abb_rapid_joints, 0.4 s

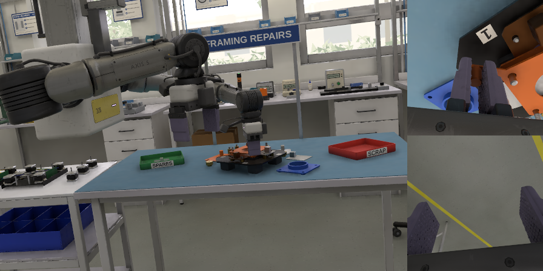R joints 89 70 -81 108 93 -98 66, 470 -400 257, 0 0 -100, 47 88 0, 94. L joints 74 31 -87 94 76 -85 76, 539 128 80, 0 -1 -100, -23 97 -1, 13. Torso joints 371. Base. Camera 677 -1312 412, -21 96 -18, 98 19 -12
T_ROB_R: MoveAbsJ [89.3,69.9,-80.8,108.0,92.5,-98.0,66.4], vmax, fine, tool0;
T_ROB_R: g_MoveTo 94.0;
T_ROB_L: MoveAbsJ [73.5,31.4,-86.7,93.7,75.9,-85.1,75.9], vmax, fine, tool0;
T_ROB_L: g_MoveTo 12.6;
Set_torso [371.3];
Set_base [0.0,0.0,0.0];

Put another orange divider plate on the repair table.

T_ROB_R: MoveAbsJ [89.2,70.0,-80.8,108.1,92.5,-97.9,66.4], vmax, fine, tool0;
T_ROB_L: MoveAbsJ [76.6,31.8,-86.2,95.4,78.5,-87.7,76.9], vmax, fine, tool0;
T_ROB_L: g_MoveTo 0.0;
Set_torso [372.2];
Set_base [0.2,-0.1,0.0];
